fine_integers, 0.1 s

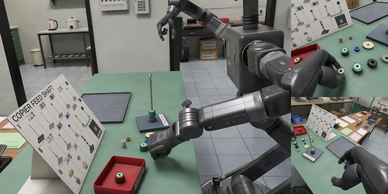R 376 -193 337, -17 39 -91, 92 40 0, 26, tips 15 18 124, 15 75 125, 6 44 74, -10 40 66, -21 39 59. L 402 396 22, -5 -42 -91, -99 13 0, 3, tips 15 -34 124, 16 -59 125, 7 -44 72, -10 -40 64, -21 -39 58. Base. Camera 364 1199 540, 10 -93 -35, -99 -8 -6
37562,-19275,33734,-15160,-23051,-3329,2594,1548,1831,12423,1517,7494,12523,630,4354,7399,-956,4038,6562,-2130,3936,5945,40170,39642,2205,18349,-20957,4104,254,1499,-3376,12375,1587,-5877,12507,650,-4383,7223,-981,-4016,6396,-2127,-3928,5793,0,0,0

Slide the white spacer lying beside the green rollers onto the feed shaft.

37554,-19277,33737,-15160,-23043,-3314,2629,1558,1843,12426,1522,7458,12519,629,4359,7414,-967,4017,6539,-2130,3956,5945,40191,39607,2203,18353,-20961,4097,45,1609,-4666,11994,1773,-4658,12063,651,-4375,6932,-981,-4015,6104,-2094,-3923,5631,-4,10,0
